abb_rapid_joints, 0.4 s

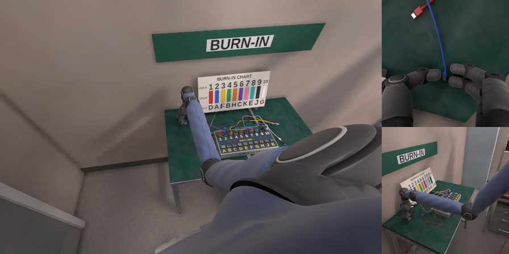R joints 24 7 21 73 -6 -98 -102, 814 -500 15, 1 3 -100, 7 100 3, 16, tips 0 -20 158, 15 19 160, -15 19 160. Torso joints 941. Base. Head -35 50. Camera 120 -51 952, 52 -36 -77, -57 -82 0
MoveAbsJ [23.7,7.0,21.3,73.1,-5.8,-97.8,-102.5], vmax, fine, tool0;
g_MoveTo 16.1;
Set_thumb [0.0,-20.0,158.2];
Set_index [15.2,18.7,160.4];
Set_middle [-15.2,18.5,160.2];
Set_torso [940.9];
Set_base [0.0,0.0,0.0];
Set_head [-34.9,50.1];

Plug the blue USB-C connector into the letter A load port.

MoveAbsJ [23.4,6.8,21.3,72.5,-6.6,-97.0,-103.1], vmax, fine, tool0;
g_MoveTo 16.7;
Set_thumb [0.0,-20.2,158.3];
Set_index [15.2,19.4,160.2];
Set_middle [-15.2,18.4,160.3];
Set_base [-0.1,0.0,0.0];
Set_head [-34.8,50.0];
